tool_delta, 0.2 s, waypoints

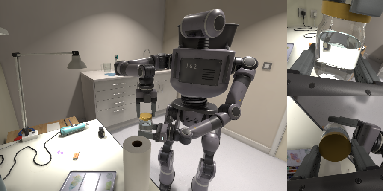R 19 323 647, 2 100 1, 99 -2 13, 61. L 7 411 652, -97 1 26, 26 -1 97, 70. Camera 566, 1 33 94, 100 -3 0

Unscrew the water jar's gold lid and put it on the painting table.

R500501493500499487490 L501500500500500500490
